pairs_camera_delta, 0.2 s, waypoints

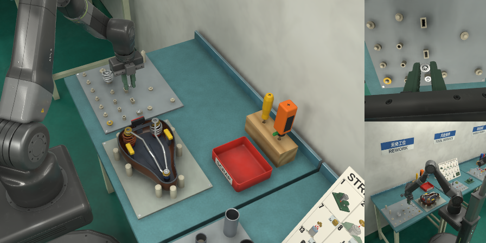R -191 -133 1411, 1 70 71, 89 -33 31, 16. Base. Camera 1002, -1 -70 -72

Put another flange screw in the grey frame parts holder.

position x=+1 y=+16 z=+23 rotation rx=+0.4 ry=+0.0 rz=+0.0 grip=-6 | base forward=+0 left=+0 turn_left=+0.0
